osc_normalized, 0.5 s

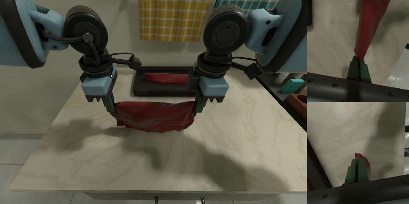R 491 -131 919, -1 -1 -100, -100 0 1, 3. L 495 127 916, -1 1 -100, -100 0 1, 3. Base. Head 0 45. Camera 228 0 1203, 71 0 -71, 0 -100 0

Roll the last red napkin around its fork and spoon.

[0.059, 0.001, 0.094, 0.000, 0.000, 0.000, 0.94, 0.063, 0.000, 0.095, 0.000, 0.000, 0.000, 1.00, 0.000, 0.000, 0.000, 0.000, 0.000]
